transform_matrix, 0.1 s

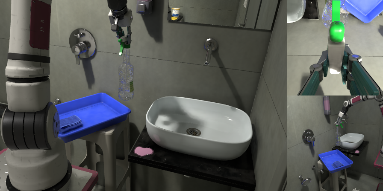R 904 -26 1131, 53 1 -85, -1 100 0, 19. Camera -118 -404 1382, 87 24 -43, 29 -96 5
matrix: -0.851 -0.015 0.525 0.904 -0.013 1.000 0.008 -0.026 -0.525 0.000 -0.851 1.131; gripper: 0.019

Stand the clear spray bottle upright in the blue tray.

matrix: -0.851 -0.016 0.524 0.907 -0.012 1.000 0.011 0.022 -0.525 0.003 -0.851 1.112; gripper: 0.000
